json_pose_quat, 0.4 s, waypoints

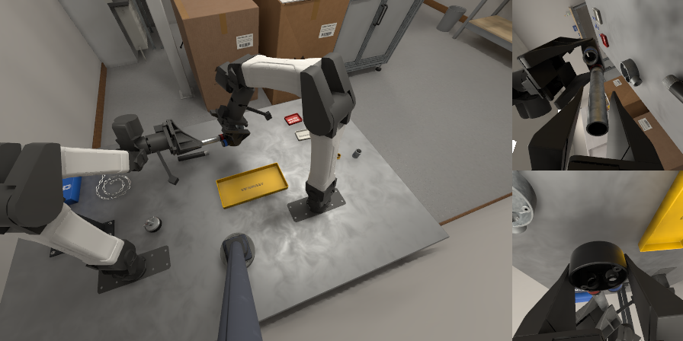R 365 -99 96, -10 50 -86, -98 -19 1, 64. L 351 27 116, 19 -96 -19, 49 26 -83, 35. Camera -96 -22 630, 48 -17 -86, -33 -94 0
{"right": {"position": [0.365, -0.099, 0.096], "rotation": [0.168, -0.743, 0.614, 0.208], "gripper": 0.064}, "left": {"position": [0.351, 0.027, 0.116], "rotation": [0.232, 0.140, 0.758, -0.593], "gripper": 0.035}}

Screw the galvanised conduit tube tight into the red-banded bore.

{"right": {"gripper": 0.054}, "left": {"position": [0.352, 0.025, 0.121], "rotation": [-0.038, -0.190, 0.747, -0.635]}}
